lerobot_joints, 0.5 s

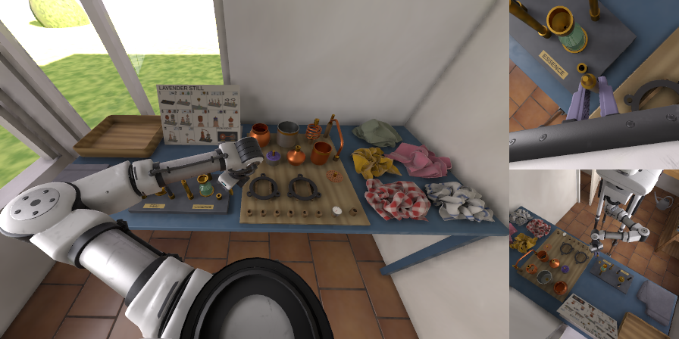R joints -73 98 89 137 -73 -97 61, 626 106 118, 25 36 -90, 83 -56 1, 15. Torso joints 576. Base. Camera 250 2 607, 68 2 -74, 3 -100 0
{"j1.pos": -73.1, "j2.pos": 97.7, "j3.pos": 88.9, "j4.pos": 136.6, "j5.pos": -73.3, "j6.pos": -97.5, "j7.pos": 61.3, "grip.pos": 13, "t1.pos": 576.4, "forward.pos": 0.0, "left.pos": 0.0, "turn_left.pos": 0.0}

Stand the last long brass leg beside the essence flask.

{"j1.pos": -75.9, "j2.pos": 100.9, "j3.pos": 93.9, "j4.pos": 139.6, "j5.pos": -62.0, "j6.pos": -98.9, "j7.pos": 59.6, "grip.pos": 0, "t1.pos": 576.4, "forward.pos": -0.1, "left.pos": -0.2, "turn_left.pos": 0.0}
